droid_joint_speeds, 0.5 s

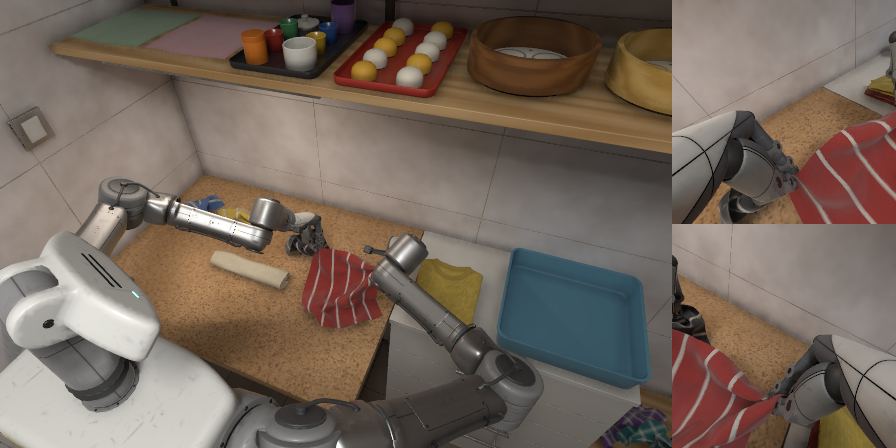R joints 49 50 -60 105 41 -56 67, 698 -153 905, -3 25 -97, 99 11 0, 0, tips 17 41 135, 26 51 135, 4 48 134, -11 47 60. L joints 71 47 -90 103 37 -46 92, 699 64 906, -3 -25 -97, -99 13 0, 0, tips 17 -41 134, 26 -52 135, 8 -52 135, -11 -47 60. Torso joints 747. Base. Camera -28 -374 1806, 64 33 -69, 41 -91 -5

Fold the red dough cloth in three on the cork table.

[0.04, -0.13, -0.03, -0.30, 0.05, 0.13, -0.14, 1.00, 0.000, 0.000, 0.000, 0.000, 0.000, 0.000, 0.000, 0.000, 0.000, 0.000, 0.000, 0.000, -0.02, -0.13, -0.01, -0.30, 0.08, 0.15, -0.14, 1.00, 0.000, 0.000, 0.000, 0.000, 0.000, 0.000, 0.000, 0.000, 0.000, 0.000, 0.000, 0.000, 0.000, 0.000, 0.000, 0.000]
